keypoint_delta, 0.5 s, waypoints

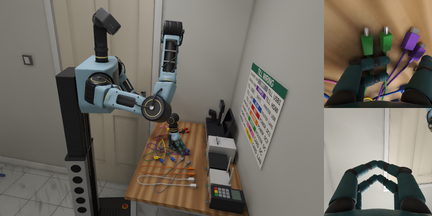R 49 90 1020, 3 22 98, -100 0 3, 0, tips 19 -7 128, 19 4 126, -19 4 127, -19 -6 127. L 142 807 1103, 16 97 -21, 56 -26 -79, 62, tips 18 92 115, 19 14 110, -19 14 110, -19 92 115. Base. Camera 798, 2 41 91, 100 -6 0

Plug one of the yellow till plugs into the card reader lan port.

R501500500504500500495500501t500496502i500505502m500504502r500496502 L500504500503498494494501506t500500499i500493508m500499501r500500500
